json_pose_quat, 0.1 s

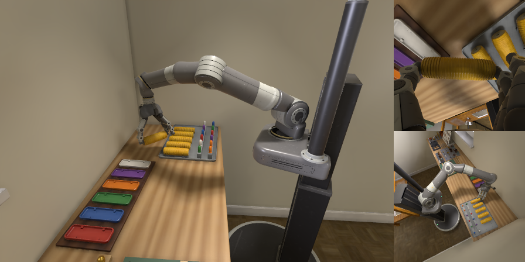R 681 140 140, -13 5 -99, -38 -93 0, 131, tips 0 -80 177, 30 95 176, 0 74 179, -30 95 176. Base. Camera 16 959 660, 41 -81 -43, -89 -45 1
{"arm": {"position": [0.681, 0.140, 0.140], "rotation": [0.011, -0.979, 0.191, 0.069], "gripper": 0.131, "thumb": [0.000, -0.080, 0.177], "index": [0.030, 0.095, 0.176], "middle": [0.000, 0.074, 0.179], "ring": [-0.030, 0.095, 0.176]}, "base": [0.000, 0.000, 0.000]}

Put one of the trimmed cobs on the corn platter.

{"arm": {"position": [0.686, 0.181, 0.134], "rotation": [0.020, -0.946, 0.317, 0.067], "gripper": 0.116, "thumb": [0.000, -0.074, 0.178], "index": [0.030, 0.094, 0.176], "middle": [0.000, 0.064, 0.180], "ring": [-0.030, 0.094, 0.176]}}
